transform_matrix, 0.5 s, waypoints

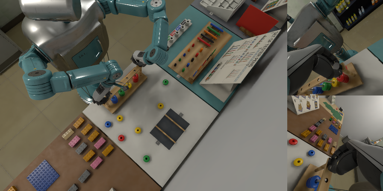R 450 -145 999, 0 -1 -100, -18 -98 1, 21, tips 14 28 124, 21 64 125, 4 63 125. L 448 141 1000, 0 0 -100, 98 18 0, 21, tips 15 -28 125, 21 -63 126, 4 -64 125. Base. Camera 772 -205 1882, -20 23 -95, 75 67 1
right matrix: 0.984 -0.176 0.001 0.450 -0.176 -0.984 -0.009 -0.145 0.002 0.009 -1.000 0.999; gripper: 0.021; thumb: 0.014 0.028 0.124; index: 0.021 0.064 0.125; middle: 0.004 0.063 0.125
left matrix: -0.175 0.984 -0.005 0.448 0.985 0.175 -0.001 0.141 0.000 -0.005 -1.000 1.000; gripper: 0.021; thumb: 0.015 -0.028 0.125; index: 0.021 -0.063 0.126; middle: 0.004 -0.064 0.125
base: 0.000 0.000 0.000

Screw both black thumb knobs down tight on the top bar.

right matrix: 0.990 -0.141 -0.002 0.451 -0.141 -0.990 -0.005 -0.146 -0.001 0.005 -1.000 0.999; gripper: 0.022; thumb: 0.014 0.027 0.124; index: 0.021 0.065 0.126; middle: 0.003 0.063 0.125
left matrix: -0.211 0.978 -0.006 0.448 0.978 0.211 0.002 0.140 0.003 -0.005 -1.000 0.999; gripper: 0.022; thumb: 0.015 -0.026 0.125; index: 0.021 -0.064 0.126; middle: 0.004 -0.065 0.125
